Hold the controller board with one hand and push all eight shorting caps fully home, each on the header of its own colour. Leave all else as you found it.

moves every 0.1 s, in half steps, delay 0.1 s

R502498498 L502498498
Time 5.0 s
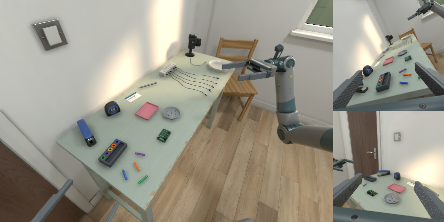C544 R571585408403507478480516597128e658645374 L453612288528507596590531471128e507646203

R502494498 L502494498
R502488498e498490500 L502488498e498488502
R502476498e498478500 L502476498e498476502
R502464498e498466500 L502464498e498464502
R502452498e498454502 L502452498e498454500
R502440498e499446504 L502442498e496446501
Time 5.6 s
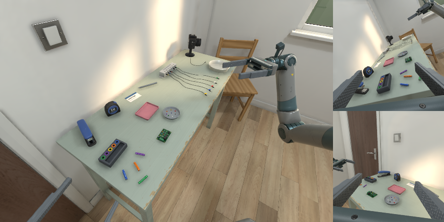C544 R571581408403507478480516597128e658641374 L453608288528507596590531471128e507641203

R502432498e499440506 L500434498e494440501
R501434496e499440506 L500434498e494440501
R501442496e498444502 L502442498e498444500
R500444498e498446500 L502446498e500446502
R500444498e498446500 L502446498e500446502
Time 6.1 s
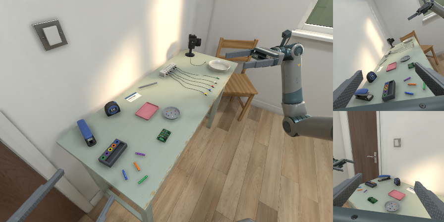C544 R571568408403507478480516597128e658629375 L453596288528507596590531471128e506630203

R502442498e498446500 L502444498e498444502
R502444498e498446500 L502444498e498444502
R502444498e498446500 L502444498e498444500
R502446498e498446500 L502446498e498444502
R502444498e498446500 L502444498e498444500
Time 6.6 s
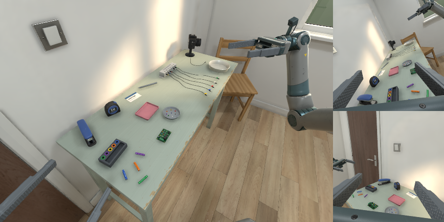C544 R571557408403507478480516597128e658617375 L453585288528507596590531471128e506619203

R502442498e498446500 L502442498e498444502
R502444498e498446500 L502444498e498444502
R502444498e498446500 L501446496e498444502
R501442496e498444500 L501444496e498444502
R501442496e498446500 L500444498e498444500
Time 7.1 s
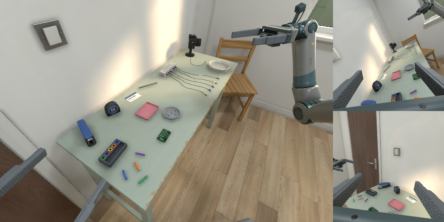C544 R571546408403507478480516597128e658606375 L453573288528507596590531471128e506607203

R501442496e498446500 L500442498e498444500
R502444498e498446500 L502444498e498444500
R502446498e498446500 L502446498e498444502
R502444498e498446500 L502446498e498444502
R502448498e498448498 L502448498e500446502
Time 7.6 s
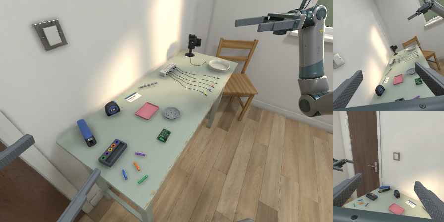C544 R571535408403507478480516597128e658595375 L453562288528507596590531471128e506596203

R502454498e497452495 L502454498e502448502
R502466498e496462493 L502466498e502458502
R501478496 L501480496
hold
hold
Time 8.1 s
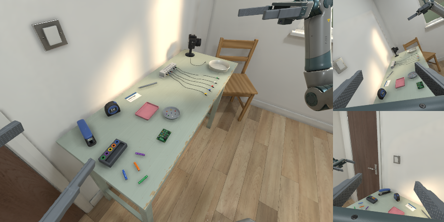C544 R571527408403507478480516597128e658588374 L453555288528507596590531471128e507589203

R500496498
hold
L502496498
hold
R497502495500500498500
R483520485500502492500
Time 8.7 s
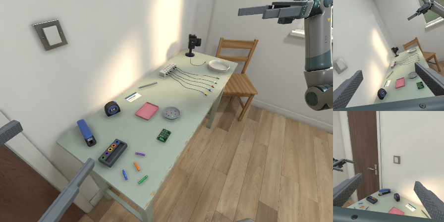C544 R571527408403507478480516597128e658588374 L453555288528507596590531471128e507589203

R463544471500504482500
R441574455500506469500
R424596442498508460500
R415612434496510454500e495502497
R410618431498512451500e482502502
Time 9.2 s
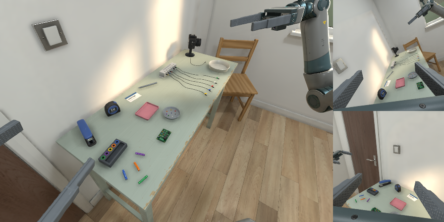C544 R560540402405524482486520597128e659589372 L453555288528507596590531471128e507589203

R407622430498514451500e466500505
R405624430500516451500e451500508
R407622430500516451500e432500508
R407622430500518451500e413502506
R410620431502520453500e395506498
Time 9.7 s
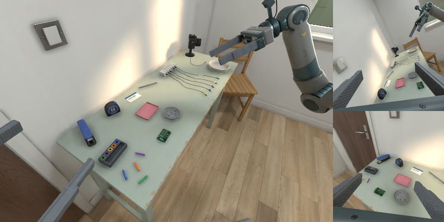C544 R540566388417555490504524597128e649589373 L453555288528507596590531471128e507589203

R410620431504522452500e381510486
R410620431504522452500e368510475
R410618431505522454500e368502473
R410616431507524454500e376478494
R412614431509524455500e382452515
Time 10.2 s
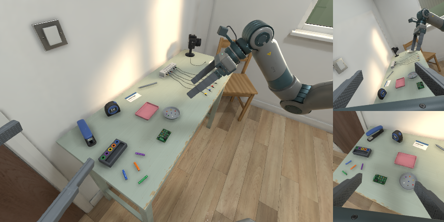C544 R520592375440580501527518595128e624590370 L453555288528507596590531471128e507589203

R415612434509524457500e379434526
R422608441510524461500e379430519
R439598454507520468500e396438510
R456584466505514476500e423462494
R477568480503508487500e459488488
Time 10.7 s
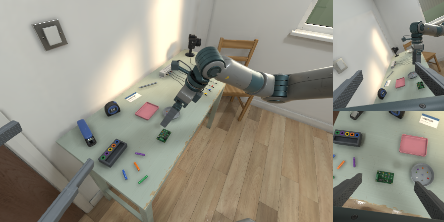C544 R503615363467593514545502589128e602578374 L453555288528507596590531471128e507589203

R492554491
R500534498
R502518500
R502508500498500500500
hold
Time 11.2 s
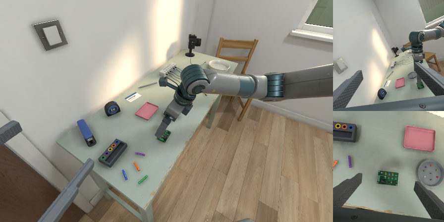C544 R501624361471594516547499588128e600579372 L453555288528507596590531471128e507589203

hold
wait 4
R504496499
hold
R504496499
hold
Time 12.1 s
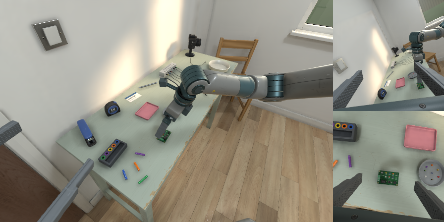C544 R501624361471595515547500588128e601579372 L453555288528507596590531471128e507589203

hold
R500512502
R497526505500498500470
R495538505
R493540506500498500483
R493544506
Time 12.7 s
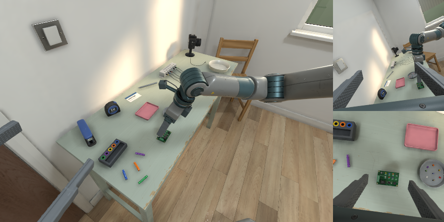C544 R500629362471595515546500589093e601581371 L453555288528507596590531471128e507589203

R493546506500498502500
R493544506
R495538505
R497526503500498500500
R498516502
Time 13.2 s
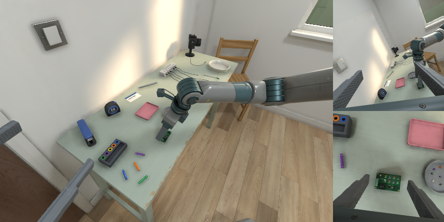C544 R498638363471594515546500589093e601583370 L453555288528507596590531471128e507589203

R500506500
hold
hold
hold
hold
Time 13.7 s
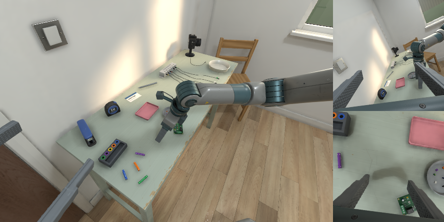C544 R498639363471595515545500589093e601583369 L453555288528507596590531471128e507589203

R511486506500494500500
R521478514500484500497
R545478531500466500500
R567486545500448498500
R581494554500436500500
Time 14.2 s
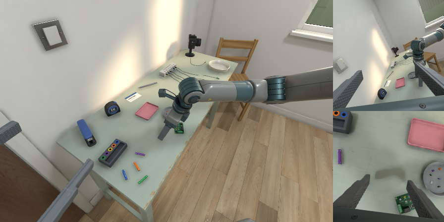C544 R502637366470595512534499594090e608580376 L453555288528507596590531471128e507589203

R581498554498436500500
R562506540498452502500
R538514525498470500500
R518516508500484500500
R509514502
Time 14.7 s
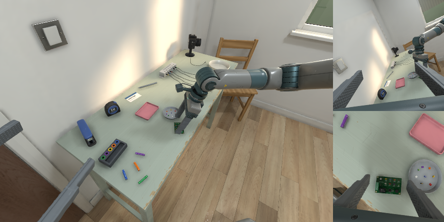C544 R515638374467594500499500600090e622575385 L453555288528507596590531471128e507589203

hold
R504502501
hold
hold
hold
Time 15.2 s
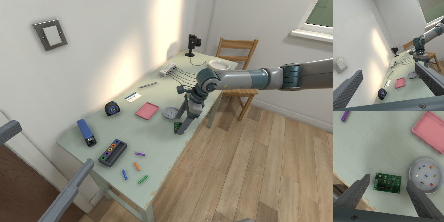C544 R516640375467595499497500600090e623575385 L453555288528507596590531471128e507589203

hold
hold
hold
R500498498
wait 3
R502500498500500500487
hold
R502504498
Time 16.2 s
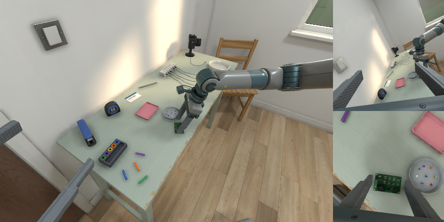C544 R516640375468595499497500600077e622575385 L453555288528507596590531471128e507589203

R502508500
R502512500
R502512500
R502512498
R502510498
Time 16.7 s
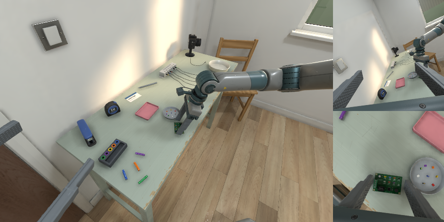C544 R516642375468595499497500600077e623576384 L453555288528507596590531471128e507589203

R502508498
hold
hold
hold
R502498500500500500460
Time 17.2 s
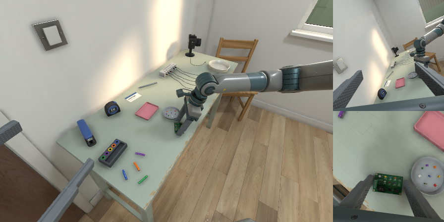C544 R516644375468595499497500600077e623577384 L453555288528507596590531471128e507589203

R502498500500500500460
R502498500500500500490
R502498500500500500490
R502498500500500500490
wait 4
R500474498 L509512514501498504500
R499450496502496502500 L517530533503496505500
R492432490509476502500 L529554561504494511500
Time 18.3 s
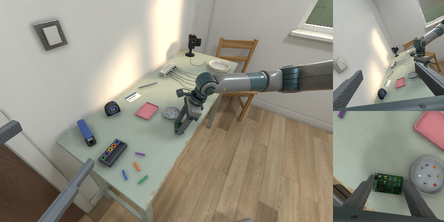C544 R516642375468595499497500600069e622576384 L454556289528507596590532471128e509590204

R488430482516452501500 L537570580505494513474
R481434476525430501500 L545582595506492517500
R476436472529420500500 L546592601508492517460
R473440469531414502500 L549596604508490519473
R473440469533410501500 L549596606508490519500
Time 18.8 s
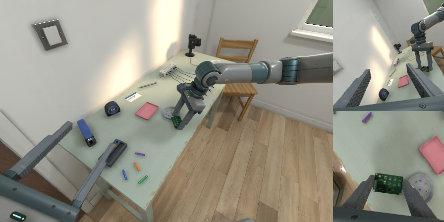C544 R512629371467594500459485590069e617567389 L462572307523505597588543477075e522600213

R475442469533410501500 L549596606506488519500
R473442469533410499500 L549598608506490519500
R473446469533410499500 L549598608506490519500e574520568
R473448467533410499500 L549598608506490519500
R473450467533410499500 L546590603506490517500
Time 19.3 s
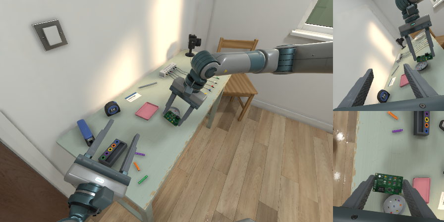C544 R506617365467594501414469541069e608557392 L472592329515502599582555486075e538605226

R473452467533410499500 L542580593505490515500
R473454467533410499500 L532556585502492512500
R473456467533410499500 L522534577502494508500
R473458467533410499500 L514516565
R473460467533410499500 L509506551
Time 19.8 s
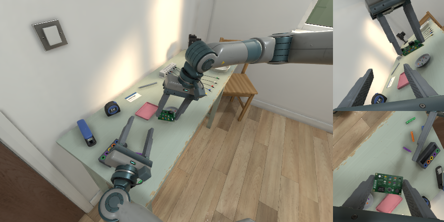C544 R500608359466594502409468474069e599548392 L479606348510499600577563493075e545605237

R473462467533410499500 L505500532
R473464467533410499500 L502498518
R473466467533410501500 L502496508
R472468465535410501500
R473470467535412499500
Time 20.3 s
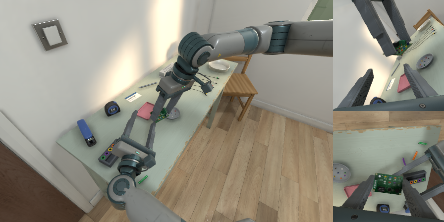C544 R494601352466594502445482418069e591539391 L480606354509500600577563493075e545603240

R473474469533416499500
R473488479524438499500
R477502487514462499500
R482508492
R489508496502494502500
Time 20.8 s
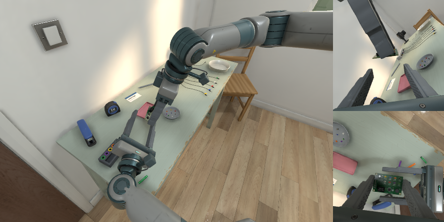C544 R488598348466594503489499401069e584534389 L480606354509500600577563493075e545603240

R495502497502498502500
hold
hold
hold
hold
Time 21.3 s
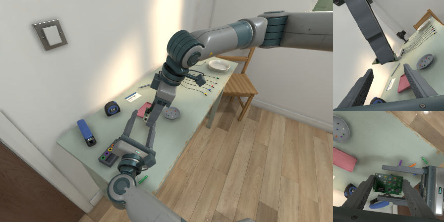C544 R487599348465594503490500400069e584534388 L480606354509500600577563493075e545603240

hold
L501496496
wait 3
R496504499
R489512498
R484518499
R482520500 L502496498500500500490
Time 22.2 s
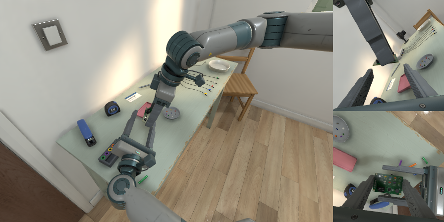C544 R486601348466594503490500400069e583535387 L480606354509500600577563493075e545603240

R484518499
R485516499 L502496498500500500492
R489512498
hold
L502498498
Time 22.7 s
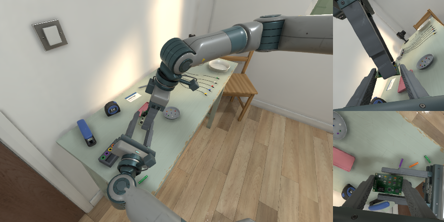C544 R482604348466594503490500400069e581537385 L480606354509500600577563493056e545603239

hold
L502498498500500500460
R502498498 L502498498500500500460
R502498498502498500500 L502498498500500500490
L502498498500500500490
L502498498500500500490
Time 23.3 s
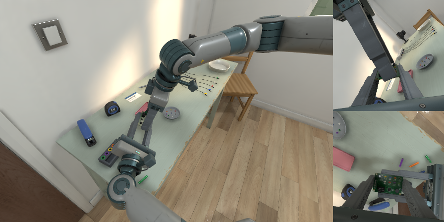C544 R482605348465594503490500400069e581537385 L480606354509500600577563493044e545603239

hold
hold
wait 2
R502498498500500500514
hold
hold
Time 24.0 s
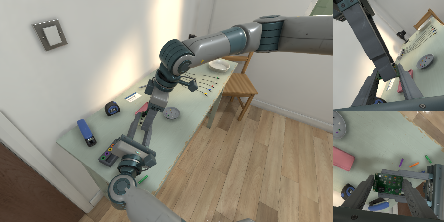C544 R482605348465594503491500400083e581537385 L480606354509500600577563493044e545603239

hold
R504494499
R510486498 L502496498
R520476498
R530464498
R538466506496516501500
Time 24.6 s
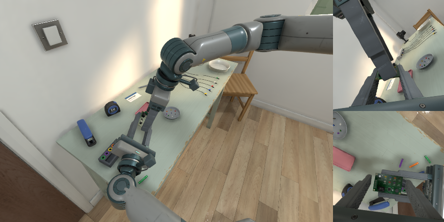C544 R484603348465594504491500400083e582535387 L480606354509500600577563493044e545603239

R539476518486542501500
R539492531476570501500e536526517
R537504541470588502500
R536512545468596503481
R537516547466600503500 L502498498502500498500
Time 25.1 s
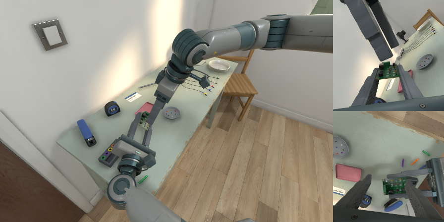C544 R492600354466594505453487412083e591539391 L480606354509500600577563493044e545603239

R537518547466600503461 L502498498501500494500
R537520549466602503500 L502498498500500490500
R535522550466602503486 L502498498499500484500
R537524549466602503500 L502498498498500480500
R537526549468602505500 L503498497499500476500
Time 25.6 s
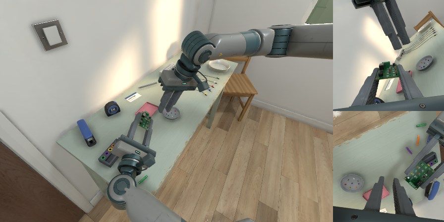C544 R499604364467594506409470471021e601547393 L480606354509500600581558492044e545603240

R537528549468602505500 L503498497498500472500
R537530547468602505500 L503498497497500468500
R535532548469602507500 L503498497497500466500
R535536548471602506500 L503498495499500465500
R537538547471602506500 L503498495498500464500
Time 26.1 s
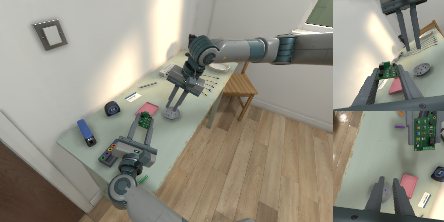C544 R507611374468595508417468545021e610555394 L481606354509500600592539491044e546603240

R537540547469602507500 L503498497499500465500
R537542549469602507500 L503498497497500466500
R537544549471602508500 L503498497497500468500
R535546550471602508500 L503498497498500470500
R535548548471604508500 L503498497499500474500
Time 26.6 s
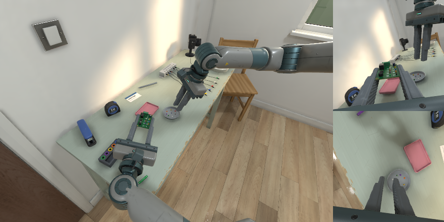C544 R514620385470595509472482594021e619563392 L481606354509500600598515491044e547604241

R535548548471604508500 L503498497499500478500
R531546540477588507500 L502498498499500484500
R522544528485558505500 L502498498499500488500
R513536514493530504500 Le491498494
R505524503
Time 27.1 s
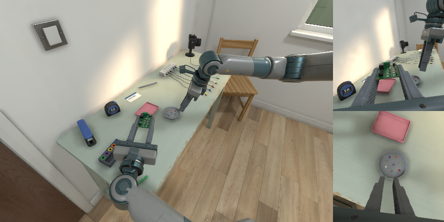C544 R521630393471595511532499595021e625570389 L482606354509500600600501491044e547604241

R502512500500506500500
R502504498
hold
hold
hold
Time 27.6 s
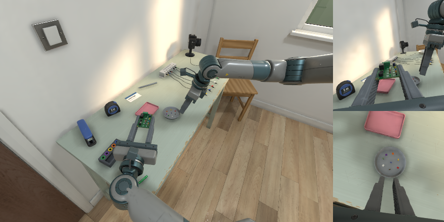C544 R521633394471595511536500593021e626571389 L482606354509500600600500491044e547604240

hold
hold
R499496496
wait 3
R484496503500502502500
R464498512501506504500
R439510523503512505500
R424526528504514507500
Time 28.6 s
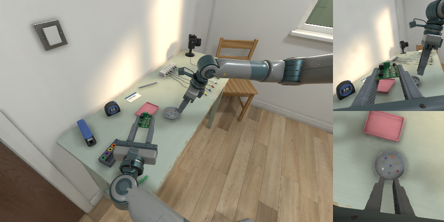C544 R516633396470595512538500592021e621571387 L482606354509500600600500491044e547604240

R434534524504512507500
R453530518503508505500
R476522511503506503500
R487512505
hold
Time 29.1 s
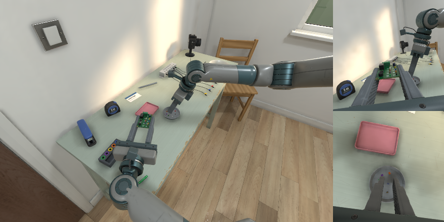C544 R506639400468594516544500590021e613573383 L482606354509500600600500491044e547604240

hold
hold
hold
R502498498500496500490
R502500498500492500500
R502504498
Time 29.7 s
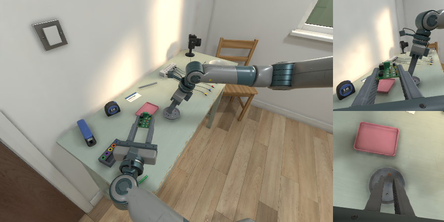C544 R506640400468593516543500590011e613573383 L482606354509500600600500491044e547604240

R500506498
R499508496
R501508496
R501506496
R502504498
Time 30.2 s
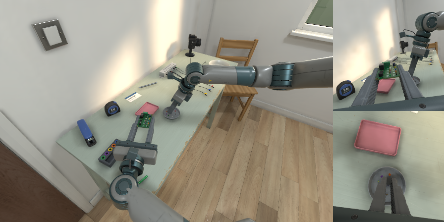C544 R506641400468593515541500591011e613574383 L481607354509500600600500491044e547604240

hold
hold
hold
R502498498500500502489
hold
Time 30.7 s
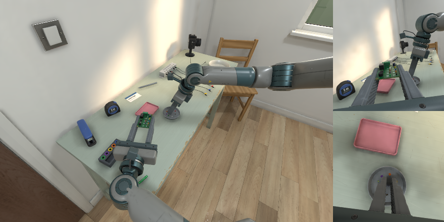C544 R506642400468593515541500591007e613574383 L482606354509500600600500491044e547604240

hold
hold
hold
hold
R499474496
R498450492
